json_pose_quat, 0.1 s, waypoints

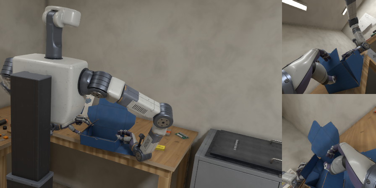R 447 -201 931, 2 100 4, 99 -3 14, 19, tips 18 34 122, 23 68 125, 7 69 124, -11 42 56, -22 42 51. L 434 11 934, 36 -82 -45, -10 44 -89, 62, tips 15 -8 124, 23 -85 125, 6 -85 125, -10 -40 66, -22 -39 60. Base. Camera -1101 -705 1630, 94 24 -26, 27 -96 10
{"right": {"position": [0.447, -0.201, 0.931], "rotation": [0.467, -0.461, -0.518, -0.549], "gripper": 0.019, "thumb": [0.018, 0.034, 0.122], "index": [0.023, 0.068, 0.125], "middle": [0.007, 0.069, 0.124], "ring": [-0.011, 0.042, 0.056], "little": [-0.022, 0.042, 0.051]}, "left": {"position": [0.434, 0.011, 0.934], "rotation": [0.129, -0.136, 0.839, -0.510], "gripper": 0.062, "thumb": [0.015, -0.008, 0.124], "index": [0.023, -0.085, 0.125], "middle": [0.006, -0.085, 0.125], "ring": [-0.010, -0.040, 0.066], "little": [-0.022, -0.039, 0.060]}, "base": [0.000, 0.000, 0.000]}

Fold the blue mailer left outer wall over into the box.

{"right": {"position": [0.446, -0.202, 0.925], "rotation": [0.474, -0.466, -0.514, -0.543], "gripper": 0.008, "thumb": [0.016, 0.039, 0.121], "index": [0.023, 0.061, 0.123], "middle": [0.006, 0.063, 0.123], "ring": [-0.011, 0.043, 0.056], "little": [-0.021, 0.041, 0.051]}, "left": {"position": [0.435, 0.010, 0.934], "rotation": [0.127, -0.133, 0.842, -0.507], "gripper": 0.063, "little": [-0.021, -0.039, 0.059]}}
